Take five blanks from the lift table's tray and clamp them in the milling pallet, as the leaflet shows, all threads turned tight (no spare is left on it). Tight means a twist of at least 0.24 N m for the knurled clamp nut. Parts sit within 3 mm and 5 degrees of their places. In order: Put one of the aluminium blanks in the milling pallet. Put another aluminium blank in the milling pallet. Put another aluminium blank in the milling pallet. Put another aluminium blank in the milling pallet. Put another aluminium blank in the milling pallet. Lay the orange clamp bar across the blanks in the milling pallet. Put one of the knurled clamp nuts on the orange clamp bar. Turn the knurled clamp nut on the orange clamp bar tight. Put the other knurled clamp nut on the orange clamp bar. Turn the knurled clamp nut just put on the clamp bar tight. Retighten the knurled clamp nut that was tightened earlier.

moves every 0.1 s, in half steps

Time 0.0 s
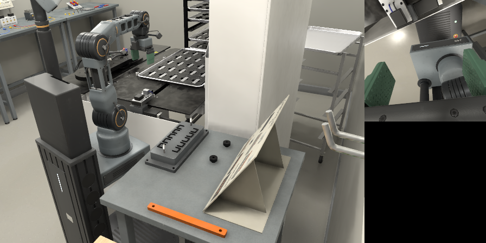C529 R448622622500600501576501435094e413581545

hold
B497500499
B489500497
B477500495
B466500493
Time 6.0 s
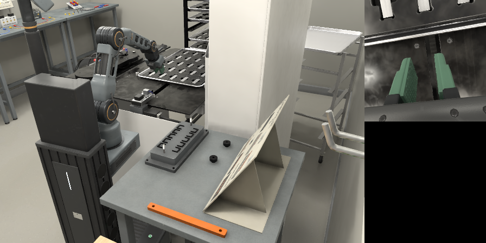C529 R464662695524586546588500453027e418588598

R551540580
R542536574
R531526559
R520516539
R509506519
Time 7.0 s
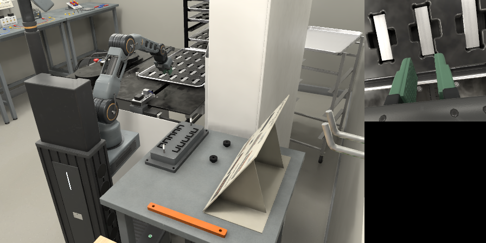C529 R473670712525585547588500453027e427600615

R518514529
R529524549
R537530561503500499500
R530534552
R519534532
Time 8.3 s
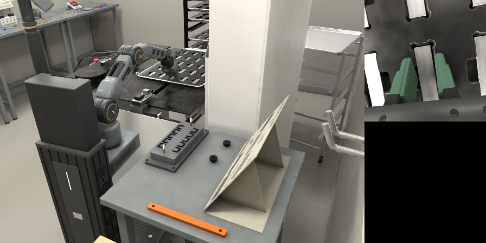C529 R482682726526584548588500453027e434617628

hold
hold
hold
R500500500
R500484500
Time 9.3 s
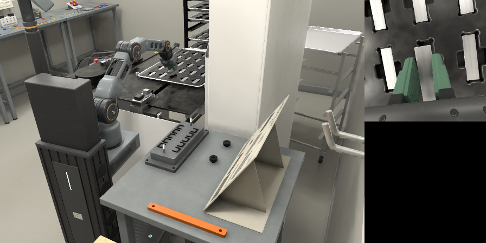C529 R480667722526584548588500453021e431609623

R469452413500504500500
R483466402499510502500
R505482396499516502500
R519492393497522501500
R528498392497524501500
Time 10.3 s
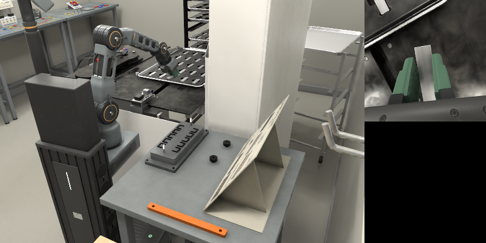C529 R486657666540584537568500426021e418584585

R530498393500526500500
R531498391497524501500
R531498391497524501500
R531498391500526500500
R531498391500526500500
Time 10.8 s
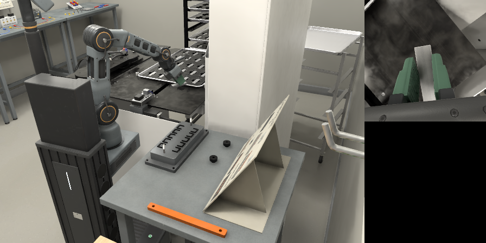C529 R494657636547584527549501413021e411581573

R529498391498526499500
R525498391498526499500
R520498391500526500500
R515498389499528502500
R511498387497530501500
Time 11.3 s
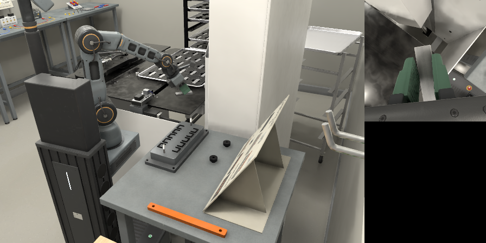C529 R500656606551584515526501404021e403581568

R503498386498532499500
R496500387500534500500
R489500387499534502500
R485500387497534501500
R478500388498534499500
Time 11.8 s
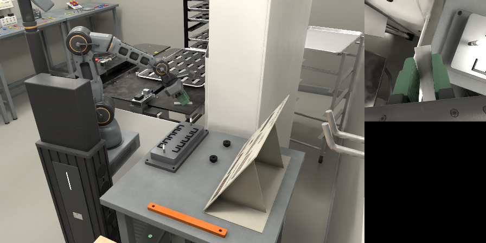C529 R499656575553585499496501400021e394581567

R473500391498534499500
R471500390497536501500
R470500392499536502500
R470502392499536502500
R473508395497534501500
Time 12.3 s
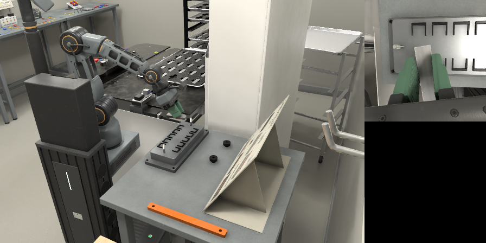C529 R491656545550585482464501407021e389582572

R489528419498526499500
R507546449500514500500
R514546471499506502500
R514536487
R508520497
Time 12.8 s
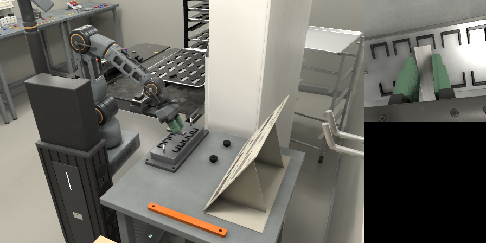C529 R492666532546585475453500412021e400581570

R503506499
hold
hold
R505504493503500503500
R510508487505500509500
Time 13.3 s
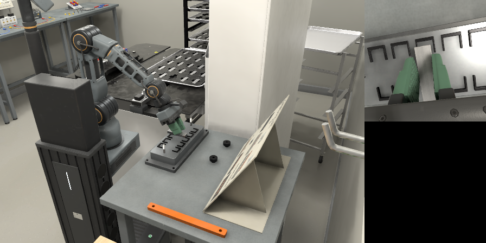C529 R493667531545586476453500412021e402581569

R508508491
R502506496
R497506501
R500508500
R502510501
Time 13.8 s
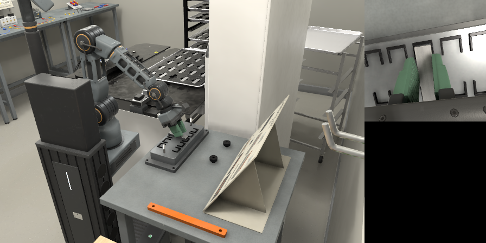C529 R493670530543587477453500412021e405581568

R500508500
R503504499
R503502497
R503504499496500494500
R499506502494500489500
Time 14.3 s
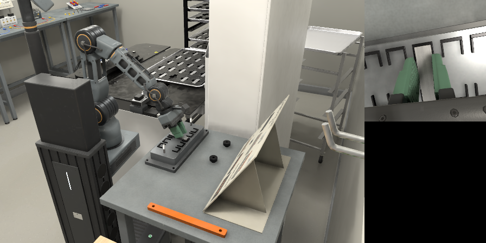C529 R494671529546585475453499412021e406581568

hold
hold
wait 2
R503502499500500500500
R503502499499500497500
hold
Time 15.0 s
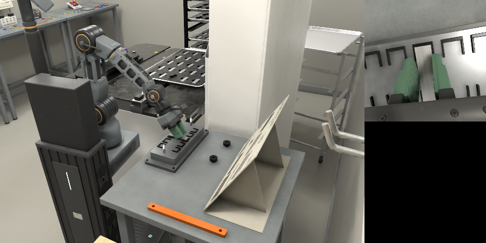C529 R494671530549583474453500412021e405581568

R502502501499500497500
R502502501498500495500
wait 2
R500504500500500500510
R500502500500500500506
hold
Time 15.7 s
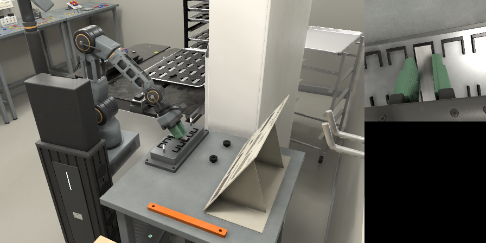C529 R494671530550582473453500412021e405581568

hold
hold
hold
R500498500
R498484499
R497464503
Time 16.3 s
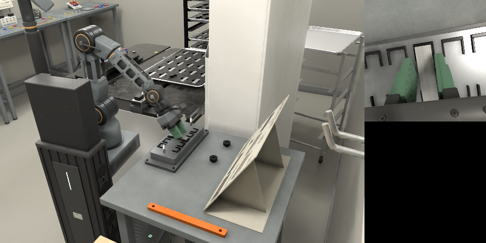C529 R494670530550582473453500412027e404581569

R492440508
R492428518500496500500
R502446551500486500500
R512476583499476502500
R518494601499472502500
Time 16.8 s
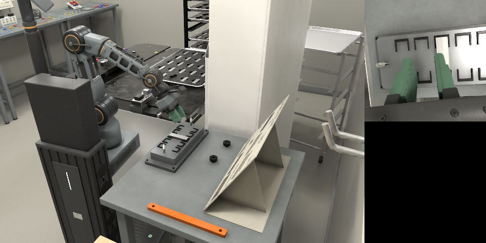C529 R493656541552582478462500408027e392582572

R520502606500470500500
R519508608500470500500
R519510608502470501500
R515508608502468501500
R513506608500468500500
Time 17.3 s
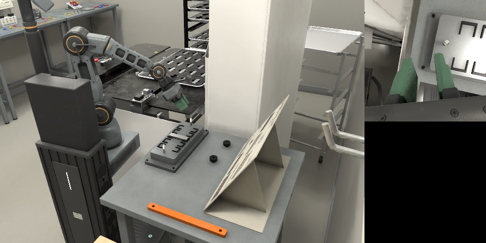C529 R498657570556582493489499401027e393582567

R508506610500470500500
R501508609502470501500
R495508609502468501500
R488506610502470501500
R480506609502470501500
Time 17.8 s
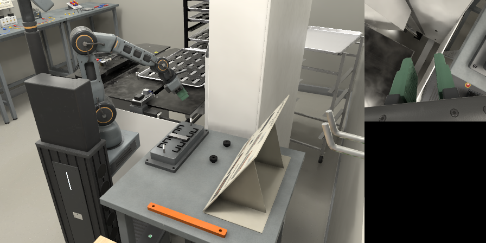C529 R498659600556583509517499401027e399581566

R474506606502470501500
R469506604501472503500
R463506604499472502500
R455504600500474500500
R450504596502474501500
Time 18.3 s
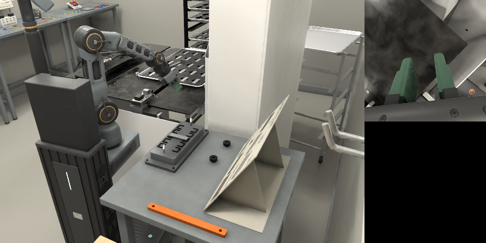C529 R488659628551583522541498409027e405581568

R449506596502474501500
R447506595502476501500
R445506594501476503500
R445504594499474502500
R447506595500474500500
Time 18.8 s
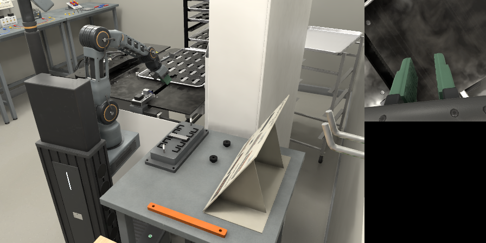C529 R473660654544584533561499421027e409581575

R447506595502476501500
R445504594501476503500
R444504596501474503500
R445506594502474501500
R447506595500476500500
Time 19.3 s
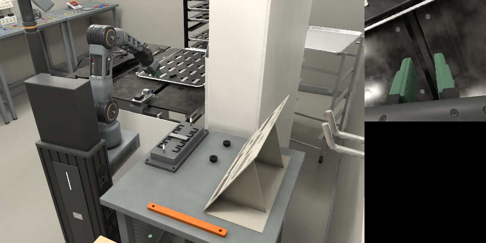C529 R458661680535584542578500437027e413583588

R450508596500476500500
R457512597502478501500
R479518600502482501500
R503526599502488501500
R523534590500494500500
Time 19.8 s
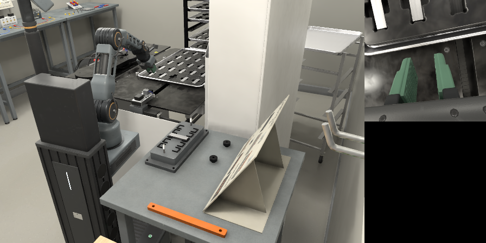C529 R450665707527584547587500452027e416592607

R533534577
R530526558
R523520538502500501500
R512510518
hold
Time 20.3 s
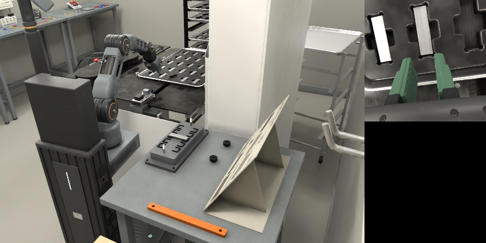C529 R457671720526584547588500452027e420602620

hold
hold
R509506515
R517512531
R526522550
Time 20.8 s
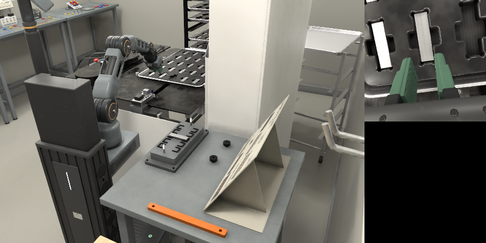C529 R458672724526584548588500452027e422605623

R533526560
R529532549499500502500
R518532529
R507528514
R501524503
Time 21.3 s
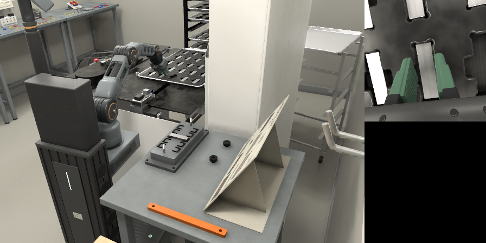C529 R464680734525585547588500452027e426619632

R500514500
hold
hold
R500500500500500500483
hold
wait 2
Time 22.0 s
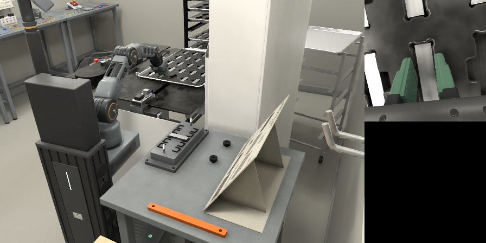C529 R464682735525584548588500452024e426620633

hold
hold
R500498500
R500482500
R500462500
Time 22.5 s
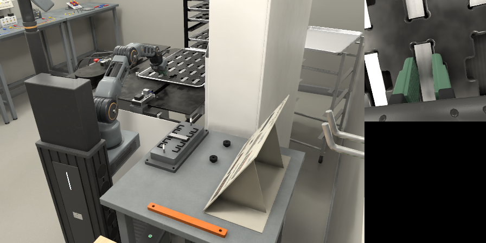C529 R464679735525584547588500452021e426619632

R499442497
R495432491
R482432466
R470438437
R473450415500504500500
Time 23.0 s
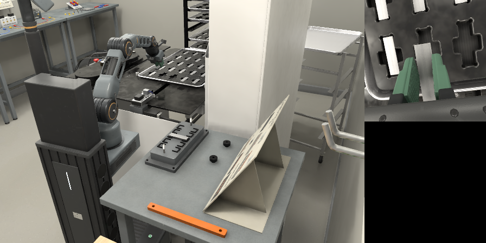C529 R460662725526584548588500452021e423606624

R486466405498508499500
R510480400498514499500
R529490397499520502500
R539496399499522502500
R542498401498524499500
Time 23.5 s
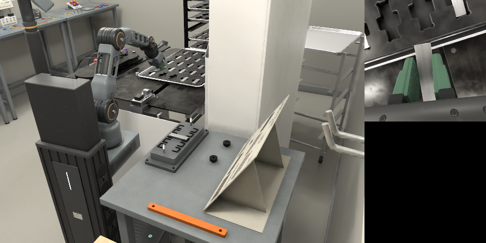C529 R465658697533584543579501439021e418590603

R543498399498524499500
R541498398498524499500
R541498398500524500500
R541500398499524502500
R543500399497522501500
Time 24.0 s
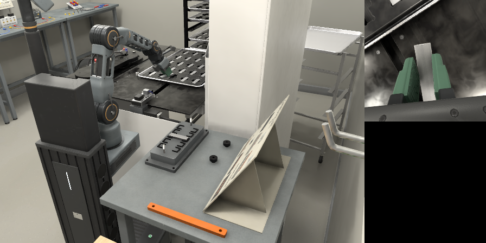C529 R476657669541584535564501423021e415584586

R542498401498522499500
R541498398500524500500
R541498398500524500500
R543498399498524499500
R541498398498524499500
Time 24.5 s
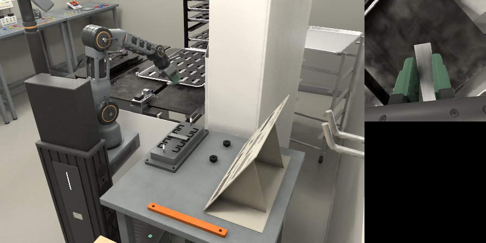C529 R488657641548584525546500411021e410581574

R539498397500524500500
R537496396500526500500
R534498395498526499500
R527498394498526499500
R522498392500528500500
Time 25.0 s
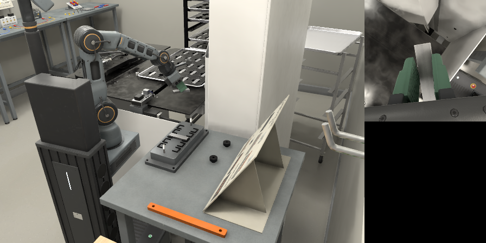C529 R497656613552584513524501403021e404581568

R516498390500530500500
R510500389498532499500
R506500389498532499500
R501498390498532499500
R497498390499532502500
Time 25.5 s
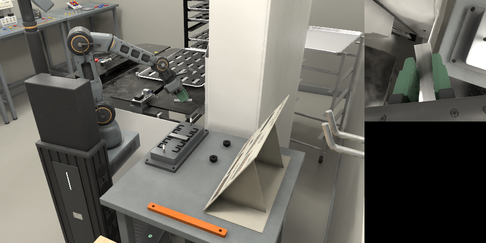C529 R498656582554584498495501400021e396581566

R492500390500534500500
R488500391498534499500
R486500390497534501500
R486502390499534502500
R489508393500534500500
